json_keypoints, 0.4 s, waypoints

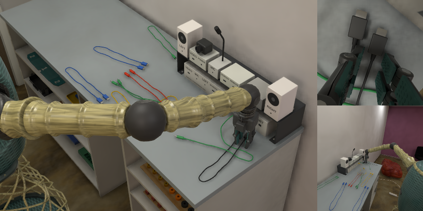R 780 -655 870, 5 1 -100, 28 -96 0, 29. Base. Camera -214 -1402 2202, 45 57 -68, 76 -65 -4
{"arm": {"points": [774.9, -656.8, 989.4, 773.5, -631.7, 869.5, 787.2, -679.2, 869.6]}, "base": [0.0, 0.0, 0.000]}

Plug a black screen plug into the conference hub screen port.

{"arm": {"points": [775.4, -656.9, 987.6, 778.7, -646.1, 867.7, 784.3, -665.3, 867.8]}}
